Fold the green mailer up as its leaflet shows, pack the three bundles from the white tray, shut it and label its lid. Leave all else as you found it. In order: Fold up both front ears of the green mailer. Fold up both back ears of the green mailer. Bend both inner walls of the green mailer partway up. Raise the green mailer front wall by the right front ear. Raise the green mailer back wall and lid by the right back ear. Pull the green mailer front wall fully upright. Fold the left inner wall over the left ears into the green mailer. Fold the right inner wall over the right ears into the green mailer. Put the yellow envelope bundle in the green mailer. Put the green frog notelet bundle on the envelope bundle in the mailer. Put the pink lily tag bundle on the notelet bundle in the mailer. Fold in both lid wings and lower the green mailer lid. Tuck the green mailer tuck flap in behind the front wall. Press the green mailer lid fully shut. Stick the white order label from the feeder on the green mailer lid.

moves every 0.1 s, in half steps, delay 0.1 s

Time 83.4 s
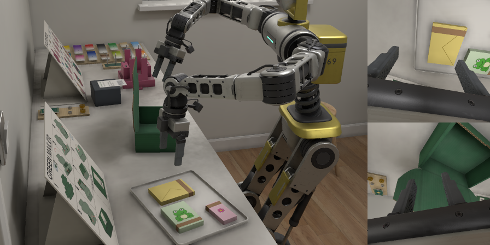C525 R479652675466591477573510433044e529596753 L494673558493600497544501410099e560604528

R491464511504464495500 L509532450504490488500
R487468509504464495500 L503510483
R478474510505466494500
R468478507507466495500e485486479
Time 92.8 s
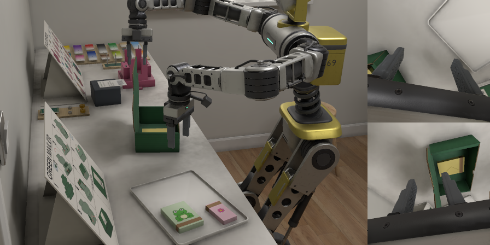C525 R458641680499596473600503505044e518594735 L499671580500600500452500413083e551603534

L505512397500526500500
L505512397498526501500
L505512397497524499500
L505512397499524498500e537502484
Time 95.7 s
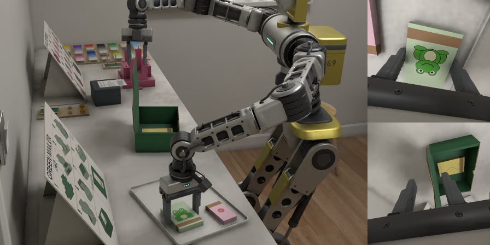C525 R458641680499596473600503505044e518594735 L502696518500600500413500450075e568613524

L500500500500500500492
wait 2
L501492502
L500456510500504500500
L498422521500508500500
L498426550500512500500
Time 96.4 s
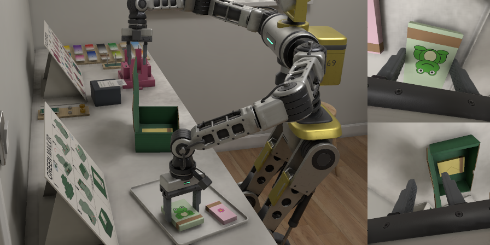C525 R458641680499596473600503505044e518595735 L502693519500600500413500451074e570612524

L497448580500512500500
L495468595500512500500
Re500500500 L495480603500510500500e478488508
L497484604500510500500e469488512
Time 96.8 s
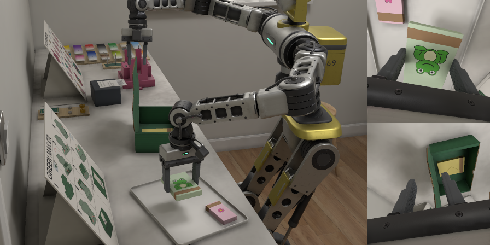C525 R458641680499596473600503505044e518595735 L502680535500600500409500459074e571608523

L497484604502510499500e463490516
L495486603502510499500
L495486603500510500500
L494484604500510500500
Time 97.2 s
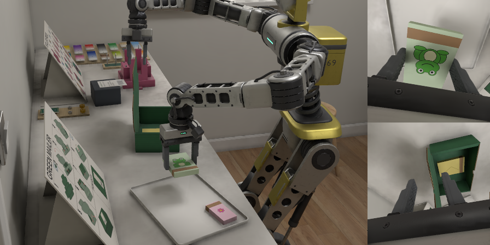C525 R458641680499596473600503505044e518594735 L500676560500600499405500467074e561606527

L494484604502510499500
L494486604502510499500e442488540
L491490603500510500500
L483490602501510502500
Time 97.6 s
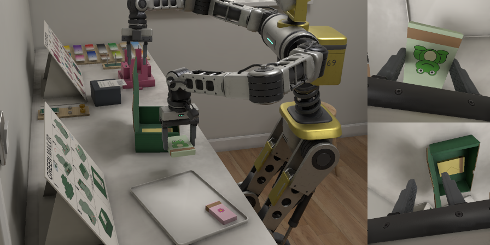C525 R458641680499596473600503505044e518594735 L499673583500600499403500475074e548604536

L480494601501510502500
L474498600500510500500
L469500599500510500500e440498578
L468502598502510499500e446498581
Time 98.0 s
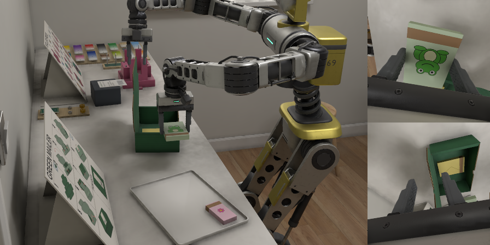C525 R458641680499596473600503505044e518594735 L494672606500600499402500482074e534604551

L468502598501510502500e453504583
L466502599501510502500e457506590
L466500599500510500500
L466500599500510500500
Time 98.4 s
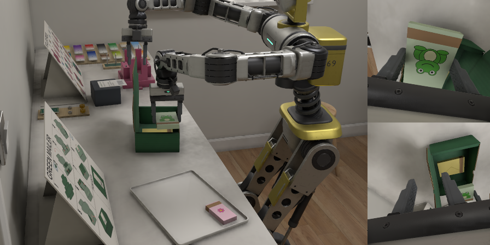C525 R458641680499596473600503505044e518594735 L486673628500600499401500490074e524605572

L469502592501510502500
L481502557
hold
hold
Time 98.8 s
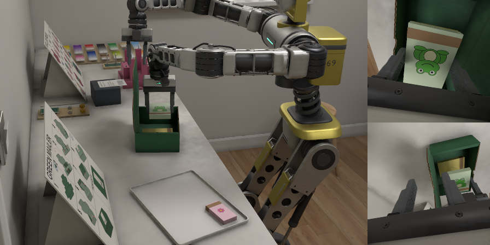C525 R458641680499596473600503505044e518595735 L481673644500600499400500495074e521608585

hold
L500500500
hold
L497518499500500500490
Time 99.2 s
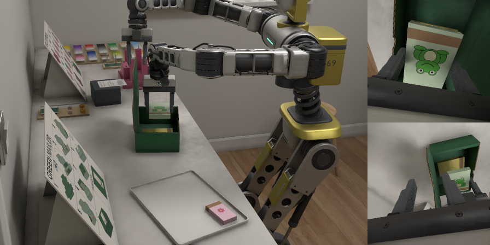C525 R458641680499596473600503505044e518595735 L481673643500600500400500495074e521608584

L492552498
L490572500500502500500e500536514
L492568498e500532514
L494554499e501528512
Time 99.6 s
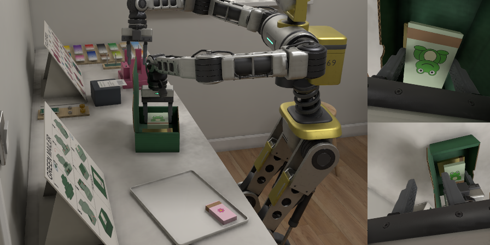C525 R458641680499596473600503505044e518594735 L479684643500600500400500496073e521613586

L497544499e501524509
L500528500
L502512499
L500502500500500500510
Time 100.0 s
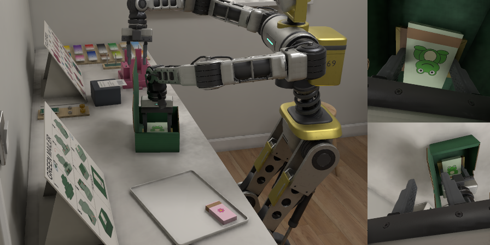C525 R458641680499596473600503505044e518595735 L479693643500600500400500496073e522618588

hold
hold
hold
L500476500
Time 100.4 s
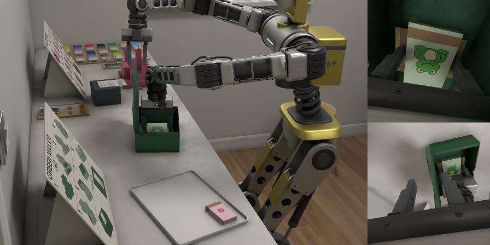C525 R458641680499596473600503505044e518595735 L479693643500600500400500496083e522618588

L502432499
L511406488500498500483
L529412468500496500500e503444444
Re500496500 L547438448500494500500e514452425
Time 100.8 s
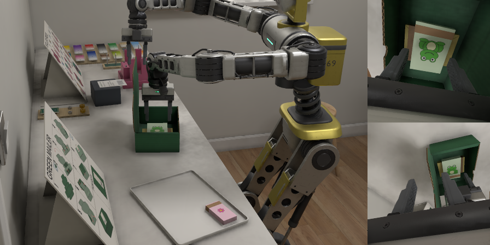C525 R458641680499596473600503505044e518594735 L482676640500600500400500495066e522608581

L562468431500490500500
L572490424501486497500
L572496421501486497500
L574500420499488498500
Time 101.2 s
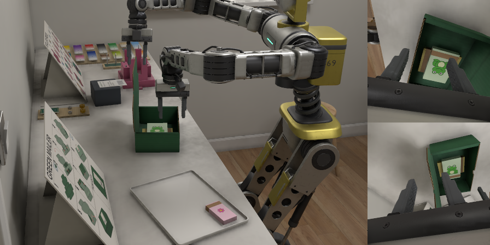C525 R458641680499596473600503505044e518594735 L494671626500600500401500487066e526604566

L574500420499488498500e551486416
L575498422499488498500e558486419
L575498422499488498500
L571498420499488498500
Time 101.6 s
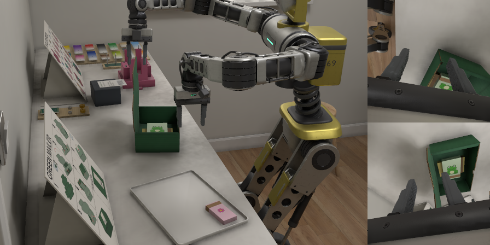C525 R458641680499596473600503505044e518594735 L513671607499600500403499477066e542602542

L569500416501488497500
L558504412500488500500
L544506405500488500500
L527508399499488498500
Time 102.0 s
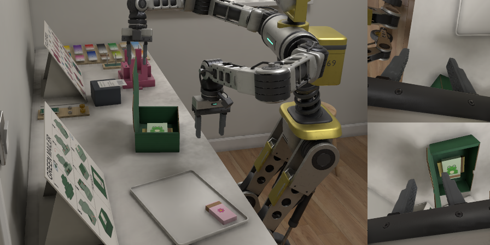C525 R458641680499596473600503505044e518594735 L525671587499600501405499468066e563604526

L513512396499486498500
L505514395499486498500
L502514394499488498500
L502514394500488500500
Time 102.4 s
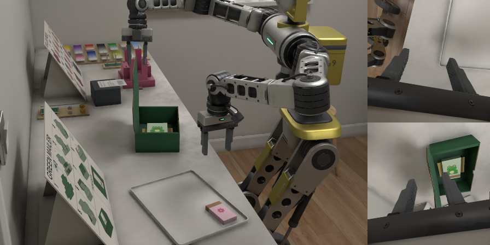C525 R458641680499596473600503505044e518594735 L528673567500600500409500460066e579607521

L505514395498488501500
L505512395498488501500
L502512394500488500500
L502514394499488498500
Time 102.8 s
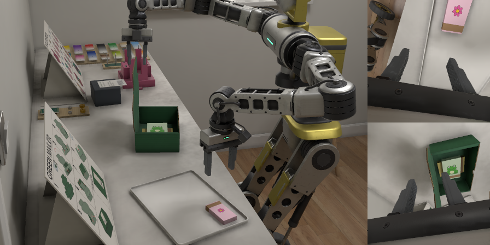C525 R458641680499596473600503505044e518594735 L529677541500600501413500450066e597609519

L503514396497488499500
L503510420498492501500
L501504463500496500500
L500500493
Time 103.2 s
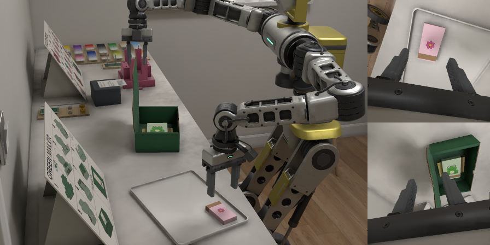C525 R458641680499596473600503505044e518594735 L530679524500600501416501445066e600609519

hold
L500500500498500501500
L500500500
hold
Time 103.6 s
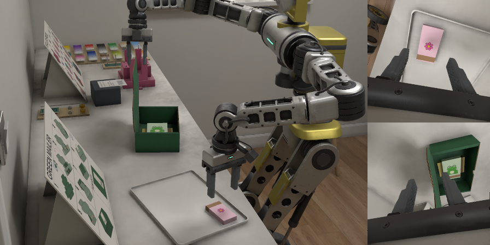C525 R458641680499596473600503505044e518594735 L530679524500600500416500445066e600609519

L498518501
L498548501500502500500
L497562499
L497554499500502500500
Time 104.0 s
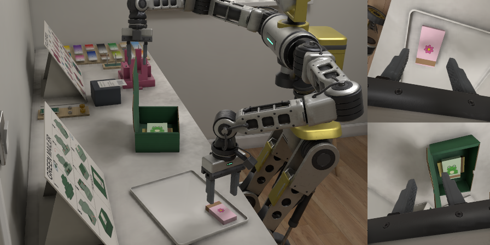C525 R458641680499596473600503505044e518594735 L529686524500600500416500446066e599610519

L500546500
L500540500
L500530500
L500514500
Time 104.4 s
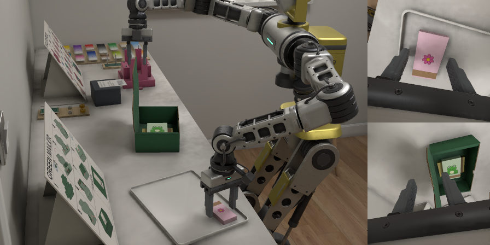C525 R458641680499596473600503505044e518594735 L529695524500600500416500446066e595611519

L500502500
hold
L500500500500500500492
hold
L500500500500500500492
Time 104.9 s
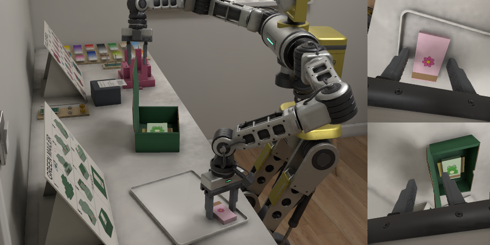C525 R458641680499596473600503505044e518594735 L529696524500600500416500446058e594611519

L500500500500500500492
L500500500500500500492
L500500500500500500492
L500500500500500500492
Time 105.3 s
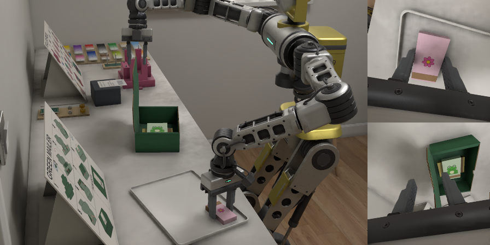C525 R458641680499596473600503505044e518594735 L529696524500600500416500446045e594611519

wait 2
L500498500500500500492
L499476506500502500500
L499434516500506500500
L498418540500510500500
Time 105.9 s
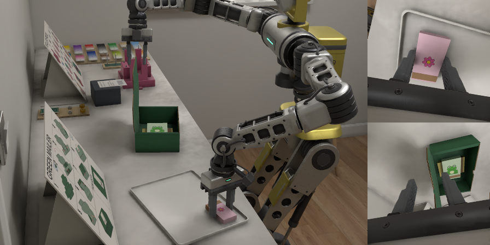C525 R458641680499596473600503505044e518594735 L529692525500600500415500447044e596610519

L498436574500514500500
L496460597500514500500
L496474607500512500500e467494498
Re501506502 L497482609502512499500e451490500
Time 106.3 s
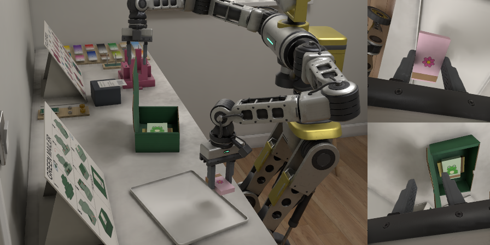C525 R458641680499596473600503505044e518594735 L528680542500600499410499456044e594609519

L497484609502512499500e440488505
L494482608500510500500e431488509
L498484610502510499500e421486516
L495484610502512499500
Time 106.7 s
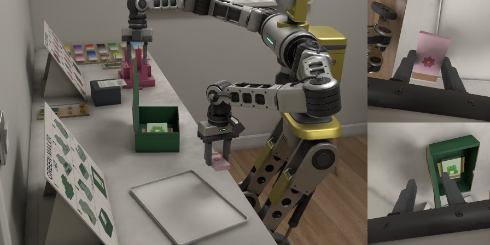C525 R458641680499596473600503505044e518595735 L527676563500600499407499463044e583607520

L490484609501512502500
L480486606501510502500
L469490604502512499500
L453494598502512499500e397486569
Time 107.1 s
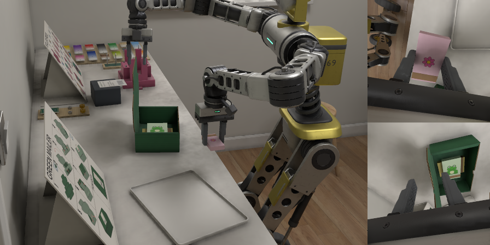C525 R458641680499596473600503505044e518595735 L524673590500600499404499472044e556604530

L439498591502512499500
L431500586501510502500
L429502583501510502500
L426500583501512502500
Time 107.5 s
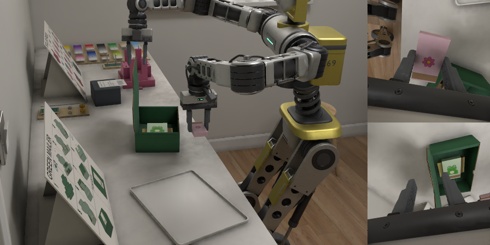C525 R458641680499596473600503505044e518595735 L512672608500600500402500479044e541603543

L426502583501512502500
L425502581501512502500e450506593
L425502581500512500500e458504597
L425502581501510502500e464512600
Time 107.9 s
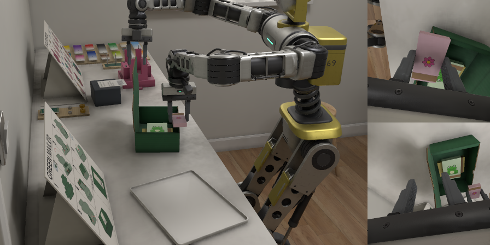C525 R458641680499596473600503505044e518595735 L496673626500600500401500488044e528604563

L425502581501510502500e472516604
L441500560501510502500e483510582
L472502526
hold
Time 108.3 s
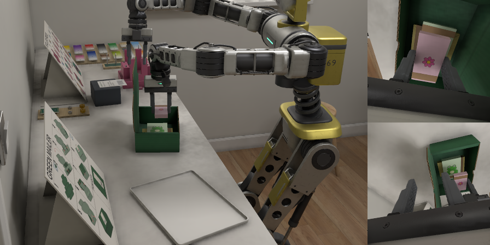C525 R458641680499596473600503505044e518595735 L481673643501600500400501495044e522607584

L498500497
hold
L493522497498500501490
L489560495
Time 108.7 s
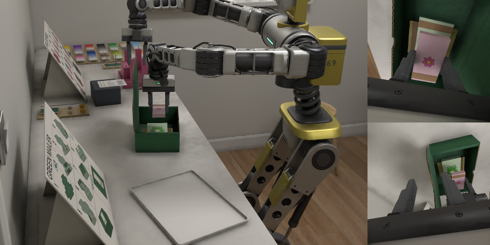C525 R458641680499596473600503505044e518595735 L480673643500600500400500496044e521607585

L489576495
L493564497
L497540499
hold
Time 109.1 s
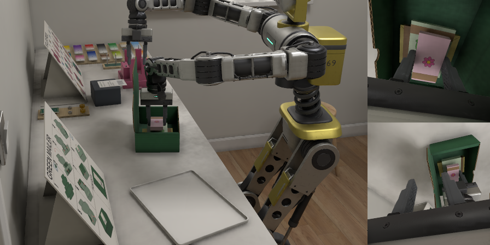C525 R458641680499596473600503505044e518595735 L478688642500600500400500496044e522616587

L500502500500500500511
hold
hold
hold
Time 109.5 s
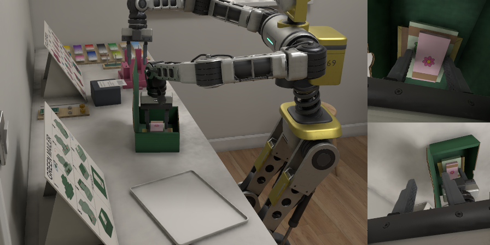C525 R458641680499596473600503505044e518595735 L478689642500600500400500496055e522616587

L499476498
L499434496e498460487
L503408483500500500489e500444471
L506406467504500499500e508446448
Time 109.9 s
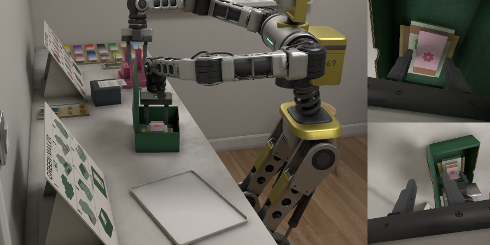C525 R458641680499596473600503505044e518595735 L478682642500600500400500496055e521612586

L507416447509498499500
L508428431510498500500
L509432426510500500500
L510434423512500499500
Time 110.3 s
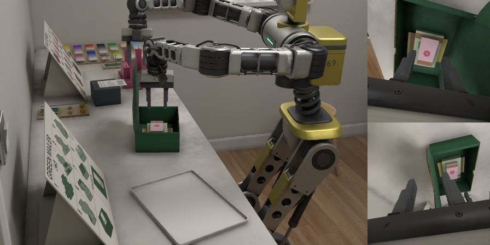C525 R458641680499596473600503505044e518595735 L480663631499600505400499495044e524602572

L507438422512500499500e537476426
L504438422512500499500
L486442430513500501500
L454454440513500501500
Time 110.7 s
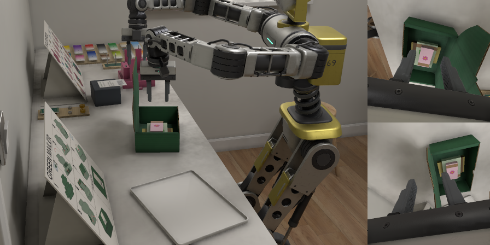C525 R458641680499596473600503505044e518595735 L481647612498599516400499495044e534597552

L424470457512498499500
L409486477512498499500
L423494490509500499500
L459498497
